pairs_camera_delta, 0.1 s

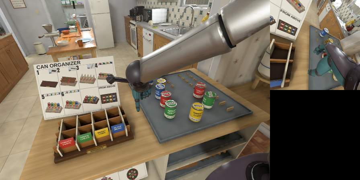R 19 59 620, 5 83 55, 13 -55 83, 69, tips 15 5 124, 24 88 125, 6 89 126, -10 40 66, -21 39 59. Base. Camera 528, -5 -82 -57

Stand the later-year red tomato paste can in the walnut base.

position x=+71 y=-32 z=+40 rotation rx=+1.5 ry=+10.1 rz=+6.4 grip=-1 thumb thumb_x=+0 thumb_y=+0 thumb_z=+0 index index_x=+0 index_y=+0 index_z=+0 middle middle_x=+0 middle_y=+0 middle_z=+0 ring ring_x=+0 ring_y=+0 ring_z=-1 little little_x=+1 little_y=+0 little_z=+0 | base forward=+0 left=+0 turn_left=+0.0
